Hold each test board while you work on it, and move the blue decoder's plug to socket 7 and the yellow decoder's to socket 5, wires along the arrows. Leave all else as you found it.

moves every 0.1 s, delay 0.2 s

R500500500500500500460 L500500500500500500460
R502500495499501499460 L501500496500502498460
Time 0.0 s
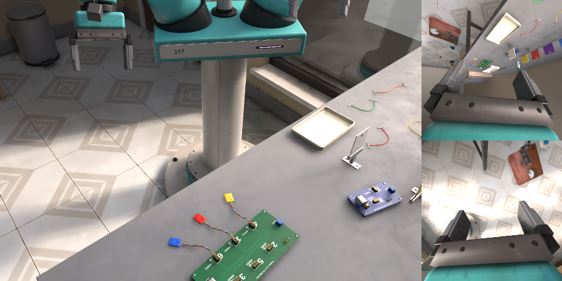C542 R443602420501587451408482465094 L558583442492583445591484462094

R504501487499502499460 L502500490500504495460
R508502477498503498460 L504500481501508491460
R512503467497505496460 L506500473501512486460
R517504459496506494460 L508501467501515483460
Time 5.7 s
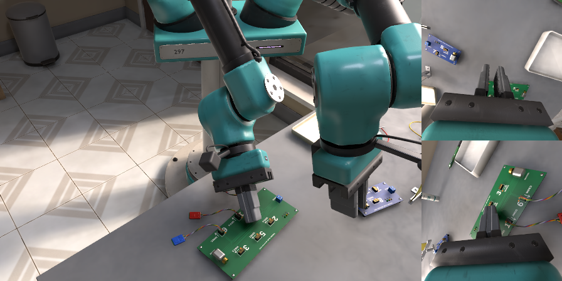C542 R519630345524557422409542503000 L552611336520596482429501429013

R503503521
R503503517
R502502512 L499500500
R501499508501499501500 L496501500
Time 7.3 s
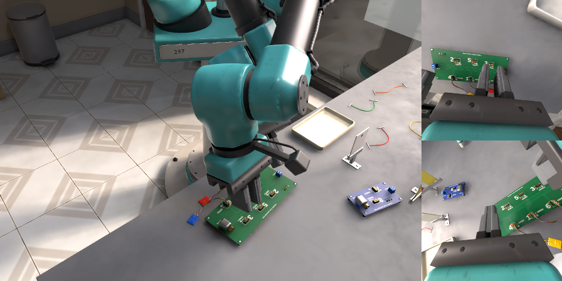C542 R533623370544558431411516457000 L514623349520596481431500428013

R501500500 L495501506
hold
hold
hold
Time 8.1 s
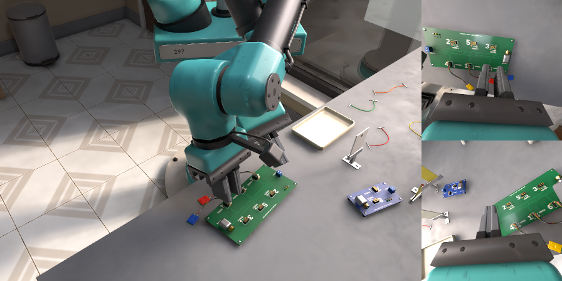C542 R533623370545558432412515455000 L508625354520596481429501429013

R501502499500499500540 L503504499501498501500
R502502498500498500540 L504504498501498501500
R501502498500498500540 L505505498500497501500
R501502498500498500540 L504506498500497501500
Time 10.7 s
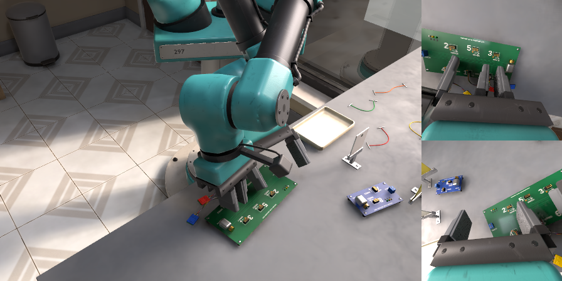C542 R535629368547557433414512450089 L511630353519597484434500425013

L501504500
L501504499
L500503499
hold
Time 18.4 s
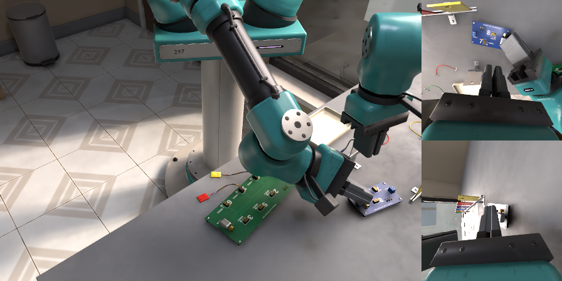C542 R569627355590538480457580459000 L570615369504600493409501458005

L518520491
L517518492
L513514492
L509512494
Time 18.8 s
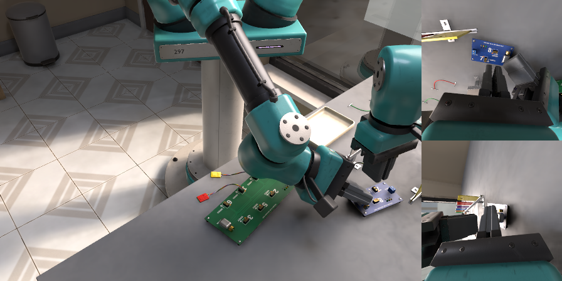C542 R569627355591537480458581459000 L576624364504600493409501458005

L506509496
R501510500500500502500 L503507497
hold
hold
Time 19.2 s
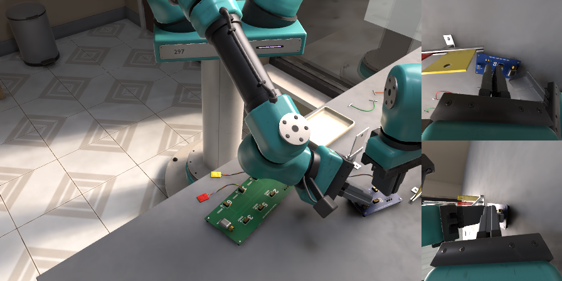C542 R568627355591537481458581459000 L580630362504600493409501458005

L500500500
hold
hold
hold
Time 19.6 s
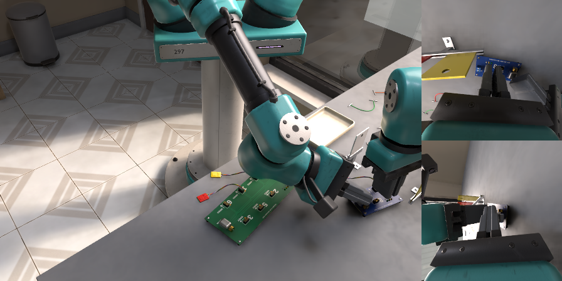C542 R569627355591537481458581459000 L580631361504600493409501458005

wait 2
L500501500
L500502499
L500503499
L500504500
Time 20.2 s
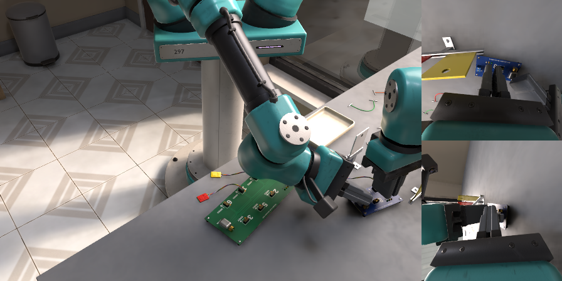C542 R569627355591537481458581459000 L580631361504600493409501458005

L500504500
L500505500
L500506500
L500507500
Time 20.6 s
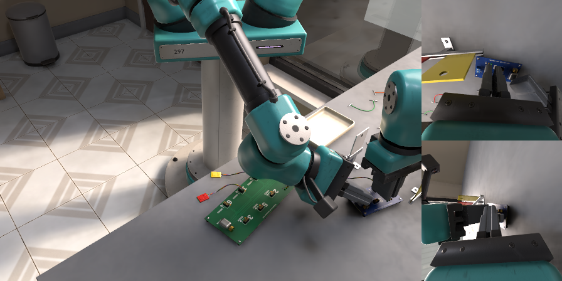C542 R569627355591537481458581459000 L580631361504600493409501458005

L500507500
L500508500
L500509500500500500500
L500510500
hold
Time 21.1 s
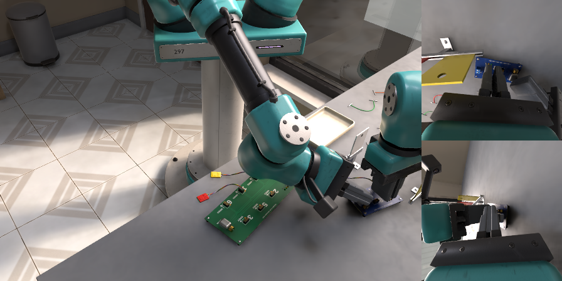C542 R569627355591537481458581459000 L580632361504600493409501458005

hold
L500504500
L500503500
L500501500
L500500500
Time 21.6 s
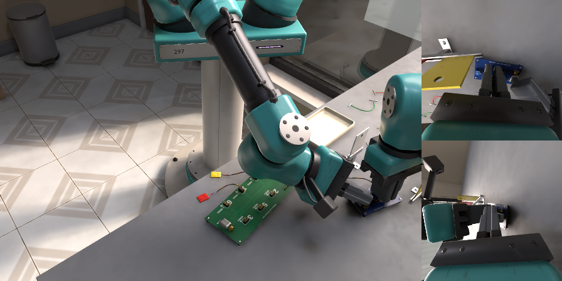C542 R569627355591537481458581459000 L580633361504600493409501458005

hold
L500499500
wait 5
L500499500500500500510
L500499500500500500508
hold
L500501500
R501506500 L500497500
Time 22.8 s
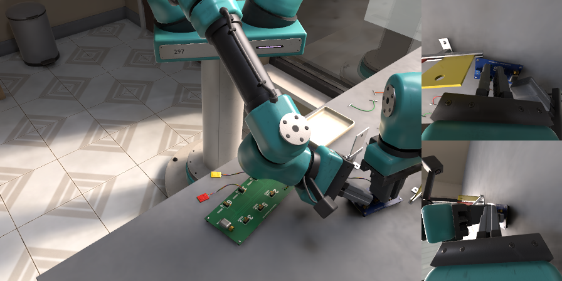C542 R569627355591537481458581459000 L580633361504600493409501458013

R501499500 L501489500
R496488500500501502500 L494481502500498500500
R487476499500501502500 L481478506500494499500
R474477496500502503500 L467480509499492497500
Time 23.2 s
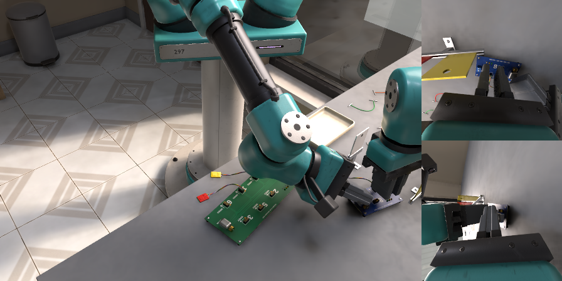C542 R568626355590538481457581459000 L580629361504600493409501458013

R460487492501504504500 L457486511498490496500
R451496491502505505500 L451493512498489497500
R448500492502505506500 L450495513497489497500
R450502493501505506500 L451496514496489497500
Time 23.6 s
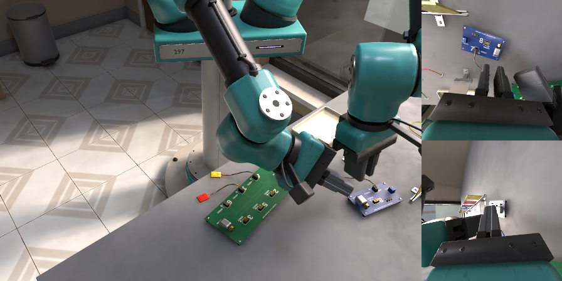C542 R555619352587543477451579462000 L564622365509599491416503446013

R448503494501505506500 L450497515496489497500
R449504495502505505500 L451499515496490498500
R452504496502505505500 L452501513495490498500
R458506498502504505500 L458505507496492498500
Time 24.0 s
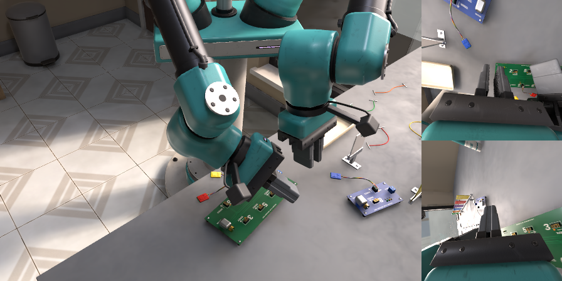C542 R532620349581551472442575468000 L543620371516598488426503433013

R465507498502503505500 L468510499497495499500
R476509498501503504500 L479513494498497500500
R486509498 L488512493
R495507499501501501500 L495508494
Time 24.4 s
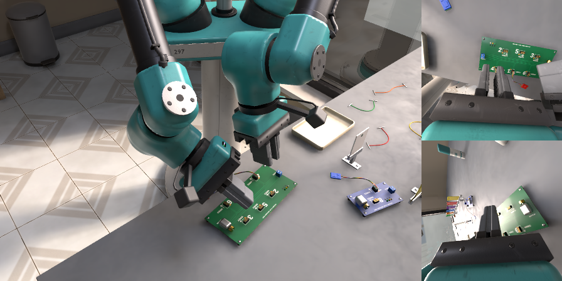C542 R515622348576557468435572474000 L526623373519597484434501425013

hold
R500500500
hold
L500500500
hold
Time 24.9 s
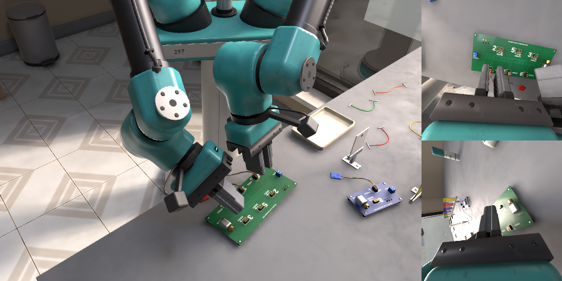C542 R512625348575558468434571475000 L524626371519597484434500425013

hold
R503507499499500500500 L502502498
R505513499 L504505497
R504514500 L504507496
R501510500 L503507497
R500510499 L503506498
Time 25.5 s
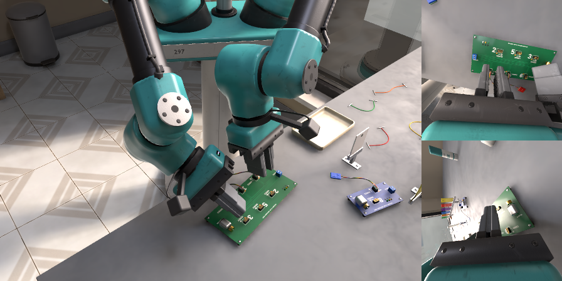C542 R513628348575558467434571475000 L525627371519597484434500425013

R501509499 L501503499
R501510499 L500502500
R501512499 L500501500
R501511499
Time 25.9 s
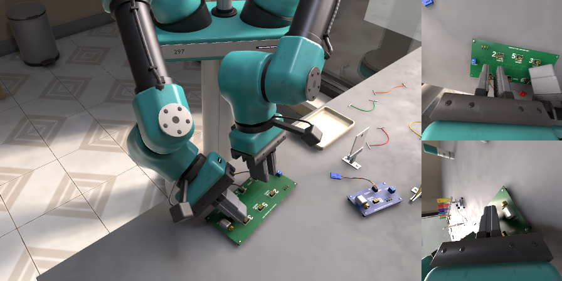C542 R514631348575558467434571475000 L526630370519597484434500425013

R501511499
hold
hold
hold
hold
